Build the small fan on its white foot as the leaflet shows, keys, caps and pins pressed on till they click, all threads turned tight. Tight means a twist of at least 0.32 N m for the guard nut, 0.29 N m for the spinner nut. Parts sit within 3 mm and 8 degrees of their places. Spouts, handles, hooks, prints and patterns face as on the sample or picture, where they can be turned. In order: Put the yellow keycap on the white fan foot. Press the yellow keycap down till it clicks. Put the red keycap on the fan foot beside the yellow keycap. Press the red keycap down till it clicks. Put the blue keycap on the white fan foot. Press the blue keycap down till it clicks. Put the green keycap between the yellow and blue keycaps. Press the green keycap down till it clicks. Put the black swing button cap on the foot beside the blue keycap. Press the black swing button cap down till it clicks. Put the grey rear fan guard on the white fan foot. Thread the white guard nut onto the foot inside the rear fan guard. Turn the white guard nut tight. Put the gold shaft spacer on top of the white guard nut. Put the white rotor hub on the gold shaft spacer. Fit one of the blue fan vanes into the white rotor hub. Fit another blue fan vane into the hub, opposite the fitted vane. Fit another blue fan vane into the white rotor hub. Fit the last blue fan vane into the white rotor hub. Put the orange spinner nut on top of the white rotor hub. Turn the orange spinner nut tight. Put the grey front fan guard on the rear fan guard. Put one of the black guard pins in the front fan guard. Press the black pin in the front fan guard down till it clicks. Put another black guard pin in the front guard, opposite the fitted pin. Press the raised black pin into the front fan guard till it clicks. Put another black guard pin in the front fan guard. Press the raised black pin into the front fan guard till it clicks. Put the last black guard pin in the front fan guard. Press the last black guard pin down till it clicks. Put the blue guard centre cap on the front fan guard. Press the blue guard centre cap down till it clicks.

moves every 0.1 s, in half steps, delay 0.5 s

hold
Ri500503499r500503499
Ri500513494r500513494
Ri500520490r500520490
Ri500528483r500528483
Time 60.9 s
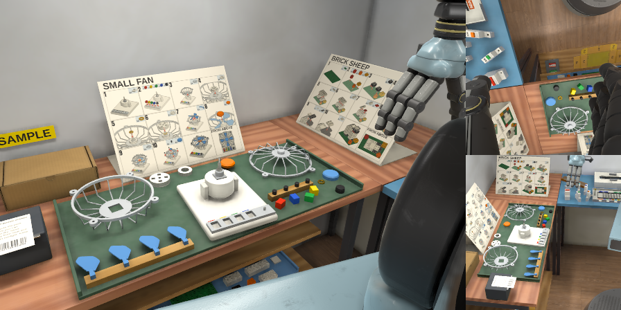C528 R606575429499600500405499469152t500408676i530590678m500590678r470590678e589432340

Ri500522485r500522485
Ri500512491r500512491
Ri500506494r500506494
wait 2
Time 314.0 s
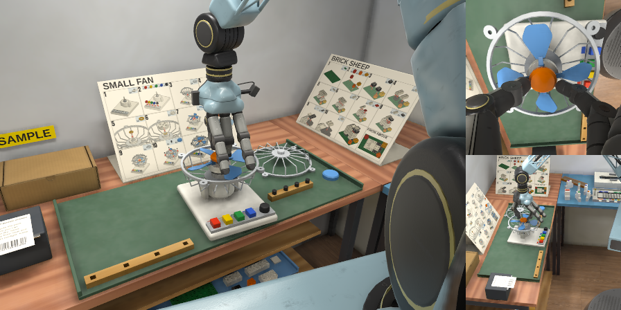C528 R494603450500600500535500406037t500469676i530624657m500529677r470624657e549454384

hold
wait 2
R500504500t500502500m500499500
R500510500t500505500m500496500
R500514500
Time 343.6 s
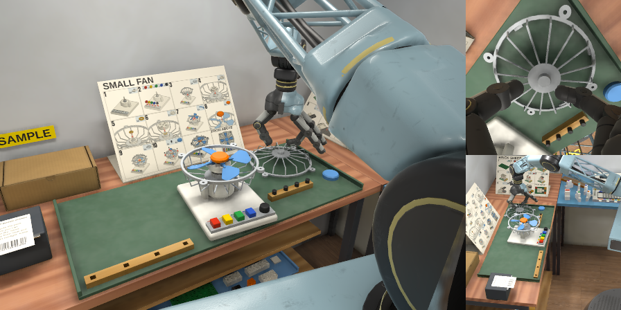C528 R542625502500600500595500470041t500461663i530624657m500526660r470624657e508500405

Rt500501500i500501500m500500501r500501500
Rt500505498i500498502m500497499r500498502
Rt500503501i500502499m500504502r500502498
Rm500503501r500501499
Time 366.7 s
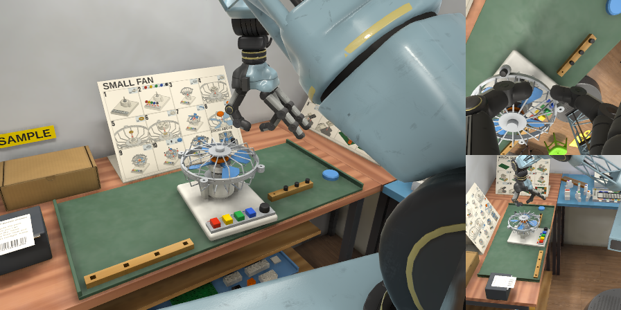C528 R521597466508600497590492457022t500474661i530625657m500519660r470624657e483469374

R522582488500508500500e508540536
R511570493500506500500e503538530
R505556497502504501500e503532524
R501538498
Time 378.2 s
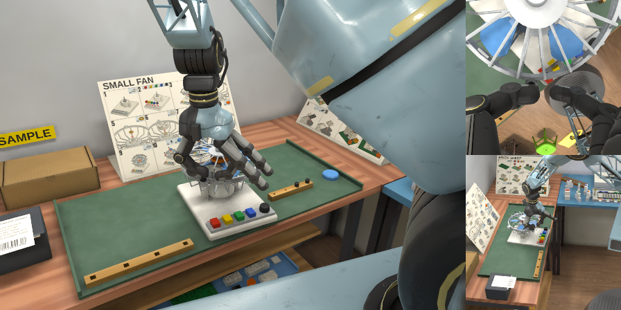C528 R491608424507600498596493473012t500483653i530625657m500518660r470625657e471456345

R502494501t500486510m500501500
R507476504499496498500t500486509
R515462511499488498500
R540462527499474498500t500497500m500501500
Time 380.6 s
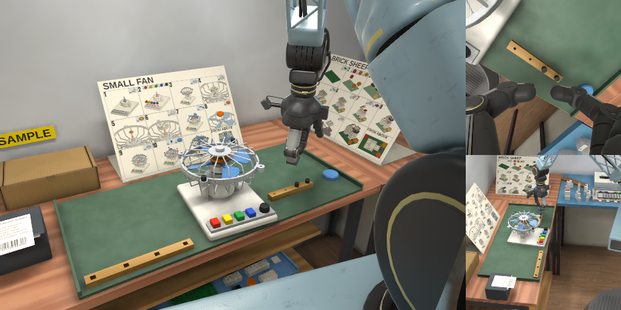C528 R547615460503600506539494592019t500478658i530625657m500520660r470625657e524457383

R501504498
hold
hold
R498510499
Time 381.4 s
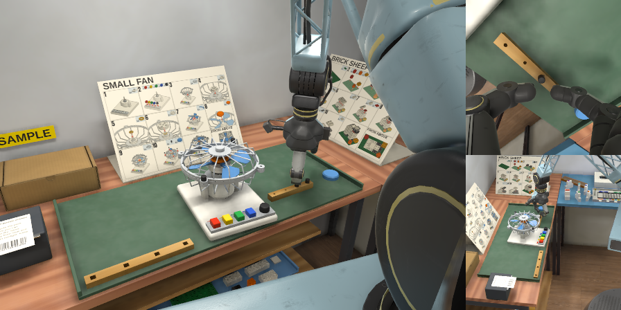C528 R548628461502600507528493596019t500478658i530625657m500520660r470625657e529464391

R500518500
hold
hold
Rt500499500m500498500
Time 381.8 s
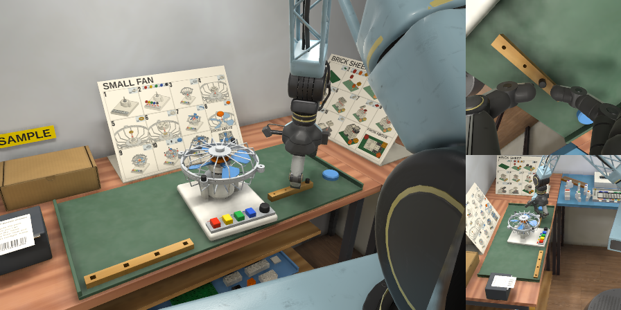C528 R548632461502600507528493596019t500478658i530625657m500520660r470625657e529467393

Rt500503500m500495500
hold
Rt500504500m500495500
Rt500504500m500495500
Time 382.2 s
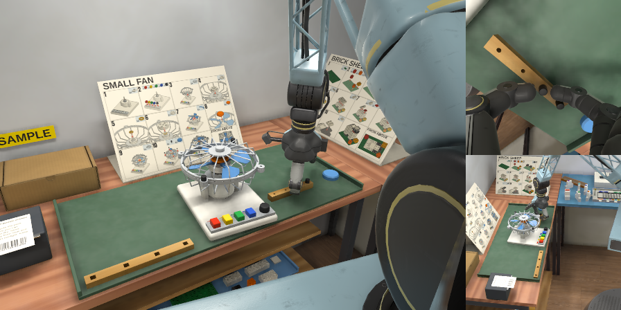C528 R548637461502600507528493596019t500478658i530625657m500520660r470625657e530470395

Rt500504500m500495500
Rt500499500m500499500
Rt500501499i500498502m500497498r500498502
Rt500502498i500493506m500495497r500493506
hold
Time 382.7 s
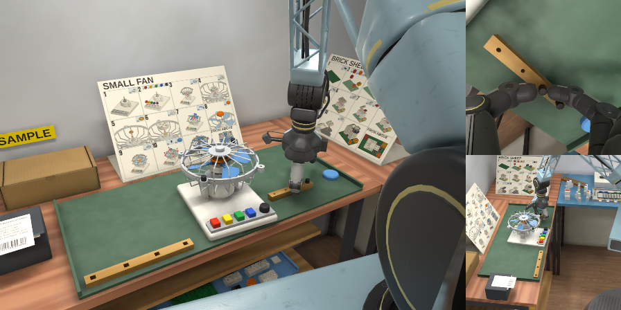C528 R548637461502600507528493596012t500480658i530625657m500515660r470625657e530470395

Rt500503499i500492506m500495498r500493506
Rt500503499i500492506r500492506
Ri500492506r500492506
R500498500i500492505
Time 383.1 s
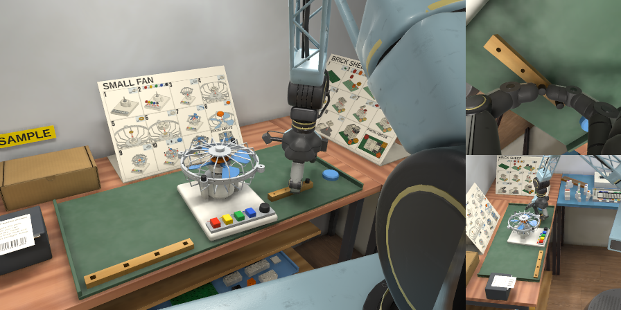C528 R548636461502600507528493596009t500481658i530625657m500513661r470625657e530470395

R500488500i500492505r500495503
R500472500i500493504
R499452498t500502499i500494503m500497498
R497434497i500499500r500499501e483458466
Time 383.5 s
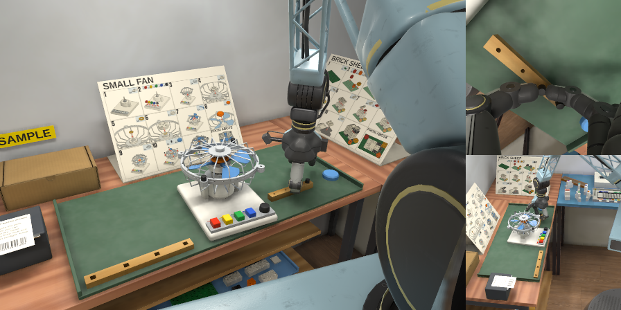C528 R548637461502600507528493596008t500482658i530615664m500512660r470616664e530470395

R492416493i500503498r500499500
R483402488i500506497m500497499r500501499
R469398478r500502498
R456404468r500502499
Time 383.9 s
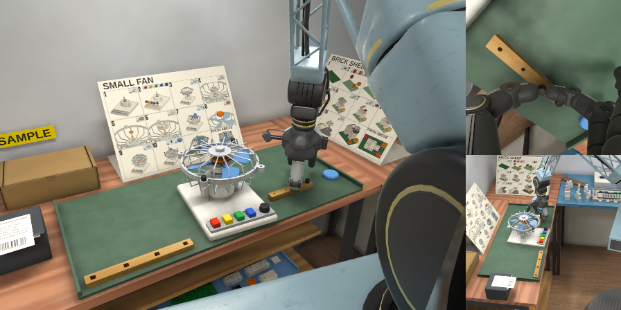C528 R548634461502600507528493596008t500482658i530606671m500512660r470608670e529468394

R438422456i500499500m500496498r500499500
R425440450t500503499i500497502m500495498r500497502
R420464446i500495503m500494497r500495503
R423484449i500495503r500495503
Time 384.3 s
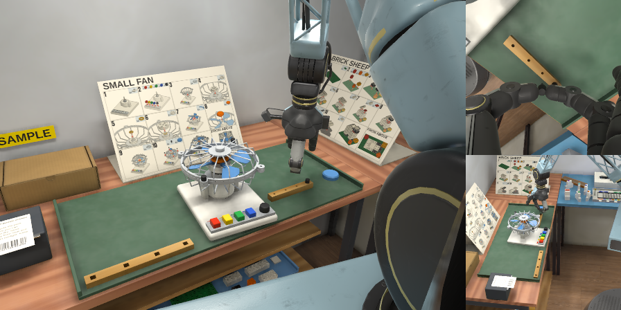C528 R546618460502600507528493596008t500482658i530607670m500513660r470607670e526457384

R439506458m500495498
R456520472t500502499i500500499m500497499r500499500
R477526485i500504498r500504498
R493520496i500505497r500505497
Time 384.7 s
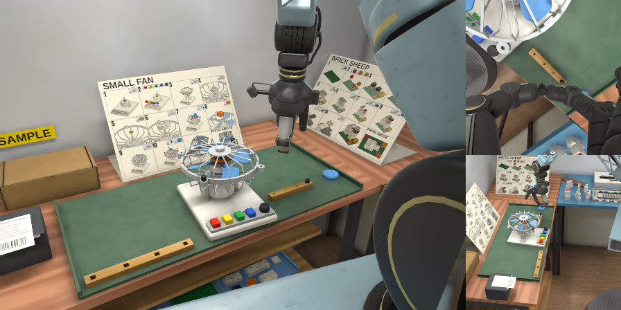C528 R534601451502600507528492596008t500482658i530607669m500513660r470607670e520445369

R500510500i500505497r500505497
R502504501
R500502500500498500500
Ri500502499r500502499
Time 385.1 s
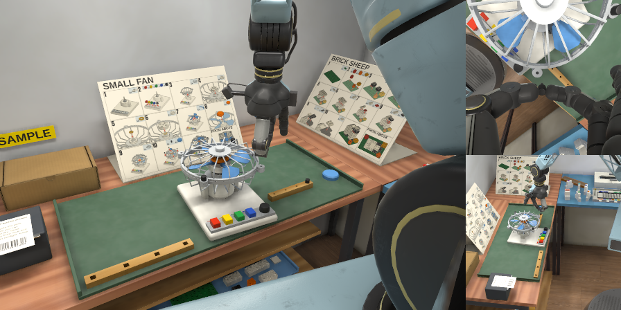C528 R521600443502600507528493596008t500482658i530603672m500513660r470603672e513442363

hold
R498502499
R498506499
R498510499
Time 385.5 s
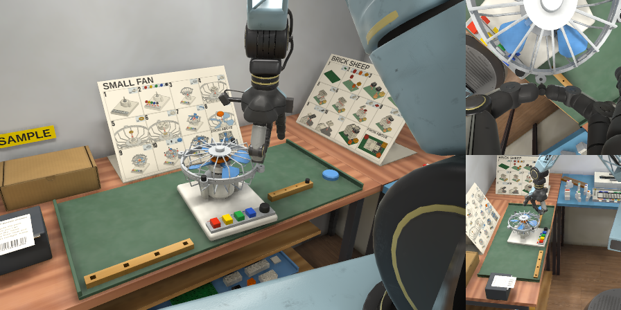C528 R520603442502600507528493596008t500482658i530608669m500513660r470608669e513443365

R498514499
R500512500
R500508500
hold
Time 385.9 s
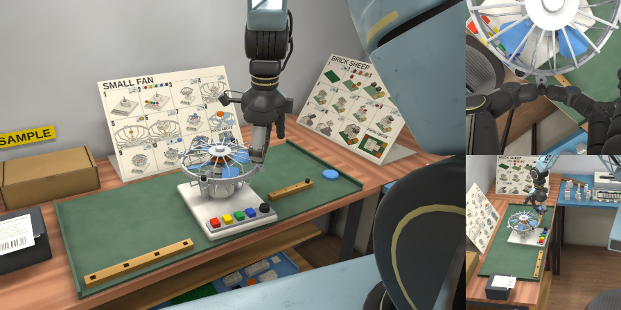C528 R520604442502600507527493596008t500482658i530611668m500513660r470610668e513443365

R502502501
R502502501
R502504499
hold
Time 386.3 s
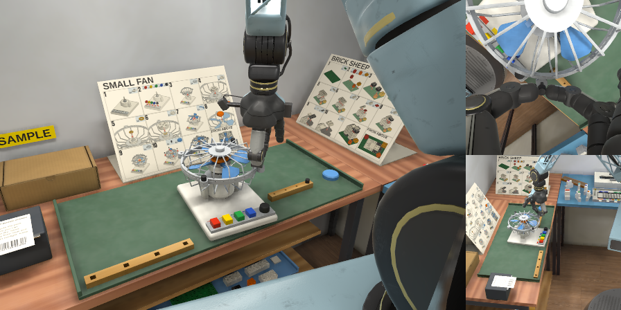C528 R520606442502600507527493596008t500482658i530611668m500513660r470610668e512445366

R502502499
hold
hold
hold
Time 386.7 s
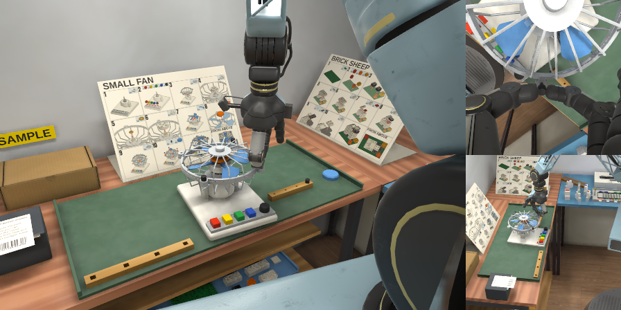C528 R520607442502600507527493596008t500482658i530611668m500513660r470610668e512445367

Rt500504498m500493496
R498502501t500506497i500496503m500490494r500496502
R498504501t500507497i500492505m500489494r500493504
R500506500i500492505m500489494r500492505
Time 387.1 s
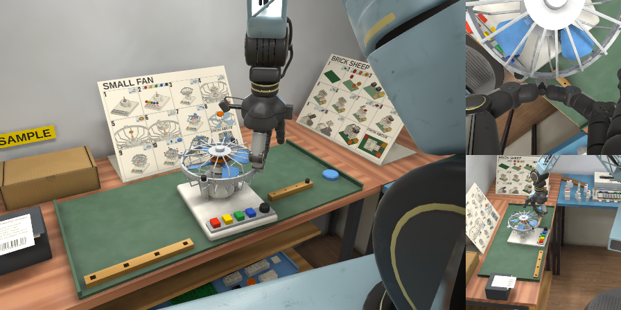C528 R521607442502600507527493596008t500482658i530611668m500513660r470610668e513445367

R500508500i500493504r500492505
R500510500t500508496i500494503m500487493r500492504
R500512500t500509496m500485492
R501514498t500510495i500496502m500483490r500496502
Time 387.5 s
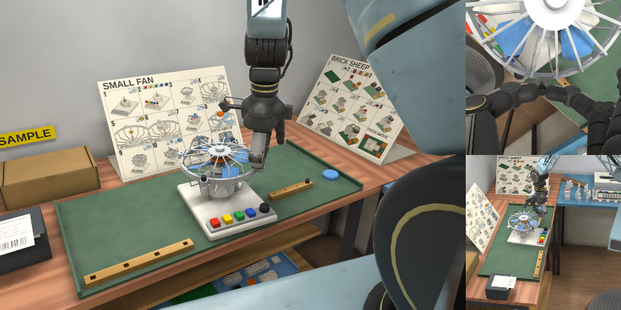C528 R520607442502600507527493596007t500482658i530609669m500512660r470608669e512445367

R501516498t500511495i500496502m500481489r500498501
R501516498t500512494m500479487r500498501
Rt500513494i500497501m500478487
hold
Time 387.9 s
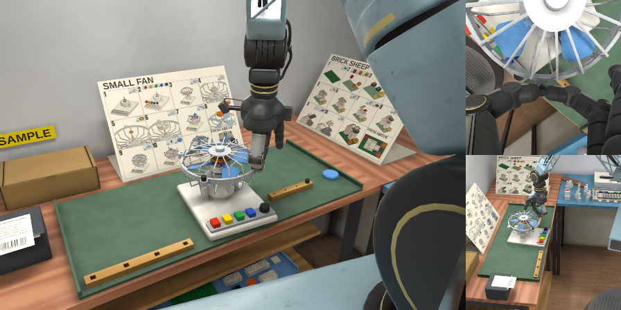C528 R520608442502600507527493596006t500483657i530600674m500512659r470598675e512446368

hold
R499504498t500506497m500488494
R499502498t500499500i500501500m500499500
R501500498m500499500
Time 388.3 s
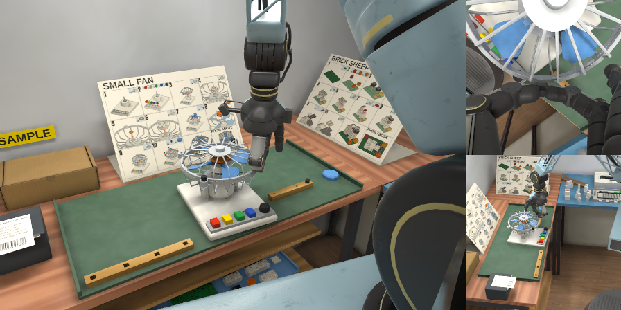C528 R520609442502600507527493596005t500483656i530596676m500512658r470596676e512446369

Rm500500499
Rt500499500m500500499
Rm500501500
Rt500497500m500502500
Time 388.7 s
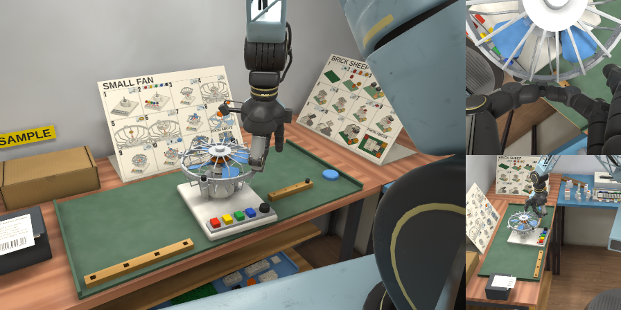C528 R520609442502600507527493596006t500483656i530594676m500512659r470595676e512446368

hold
R500500500
R500492500t500500499
R500484500t500501500i500511494m500502500r500511494
R502474507t500501501i500517490m500503501r500517491
R504472514502500501500t500500502i500517490r500517490
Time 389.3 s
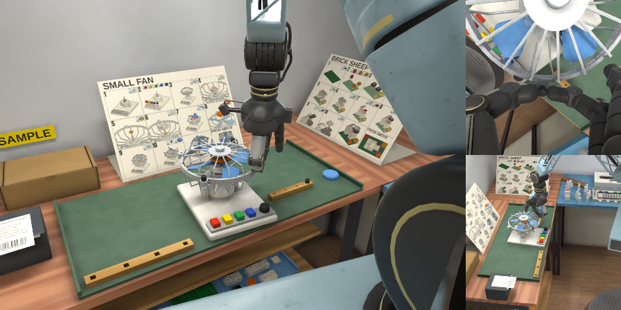C528 R520609442502600507527493596011t500480656i530596676m500515659r470595676e512446368

R506484521i500516489r500516489
R508500523502500499500i500513490r500513490
R505508516i500510492r500511492
R502508507
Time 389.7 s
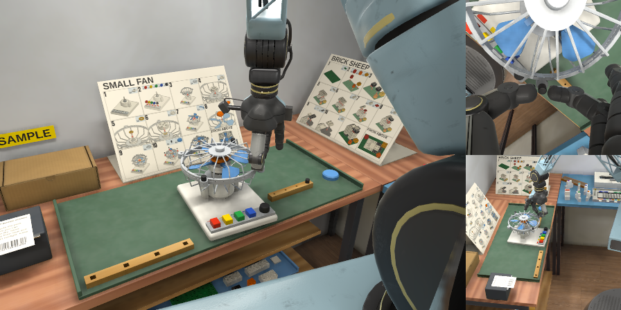C528 R520607442502600507527493596014t500479656i530601674m500516659r470600674e512446367

R500512500i500503497
R500518500r500501499
R500524500t500499501
R500526500t500497503
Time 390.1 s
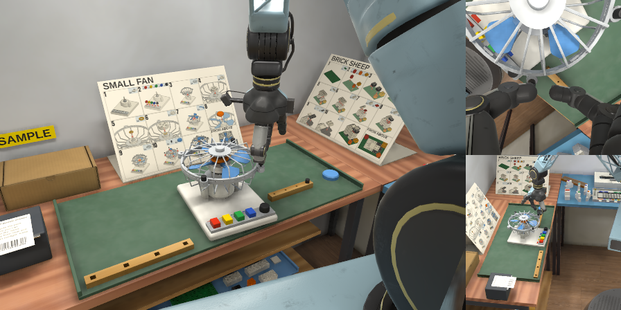C528 R522605446502600508527491596016t500479658i530620661m500518660r470620661e513445367

R500526500
R500526500t500494507
Rt500492508
Rt500491509
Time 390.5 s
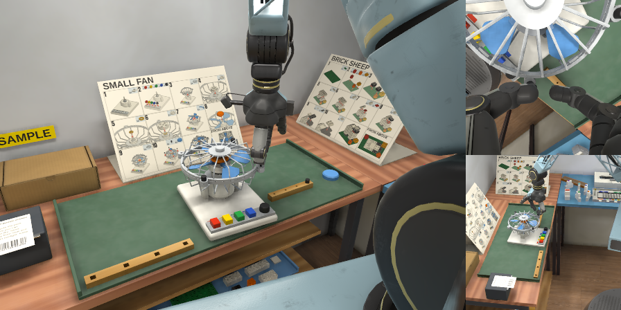C528 R522606447502600508527491596013t500482655i530624657m500518660r470623659e513446368

Rt500490510
Rt500489510
R502518499t500489510
Rt500488511
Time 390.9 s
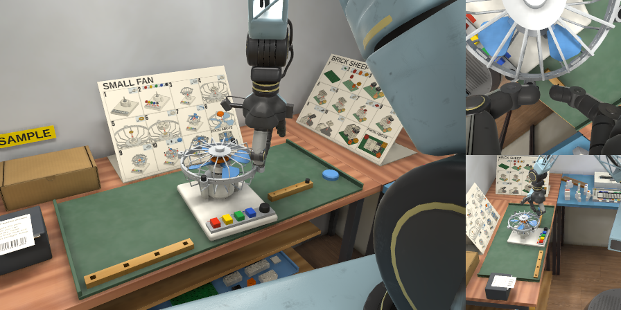C528 R522608447502600508527492596011t500484653i530624657m500518660r470623659e513447370

R501518498t500487511
R501508498t500487511
R501496496t500485511m500502501
R505478497t500485510e495486482
